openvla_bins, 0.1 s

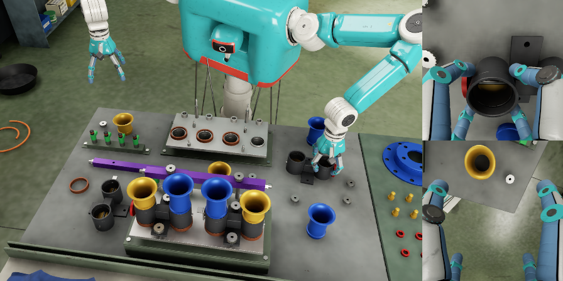R -352 -238 1256, -1 73 69, -82 -40 41, 126, tips 0 -73 123, 72 0 123, 0 72 123, -72 0 123. L 364 76 1184, 0 72 69, -86 36 -36, 57, tips 0 36 123, 36 0 123, 0 -35 123, -35 0 123. Base. Camera 916, 0 -72 -69

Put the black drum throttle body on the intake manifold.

128 128 128 128 128 128 255 128 128 128 128 128 128 128 128 128 128 128 128 128 128 128 128 128 128 20 128 112 121 105 128 117 128 150 116 151 128 116 128 128 128
